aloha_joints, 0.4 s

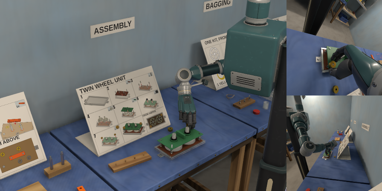R joints 19 49 -49 103 84 -80 -94, 322 -142 65, 0 1 -100, -62 78 1, 29, tips 13 24 124, 24 68 125, 6 69 125, -9 39 62, -22 40 56. Torso joints 843. Base. Camera -258 1300 980, 44 -78 -45, -87 -50 1
[0.338, 0.850, -0.847, 1.802, 1.473, -1.402, -1.635, 0.30, 0.013, 0.024, 0.124, 0.024, 0.068, 0.125, 0.006, 0.069, 0.125, -0.009, 0.039, 0.062, -0.022, 0.040, 0.056, 0.843, 0.000, 0.000, 0.000]

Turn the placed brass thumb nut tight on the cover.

[0.347, 0.844, -0.853, 1.795, 1.471, -1.418, -1.646, 0.29, 0.014, 0.025, 0.124, 0.024, 0.068, 0.125, 0.006, 0.069, 0.125, -0.009, 0.039, 0.065, -0.021, 0.039, 0.059, 0.843, 0.000, 0.000, 0.000]
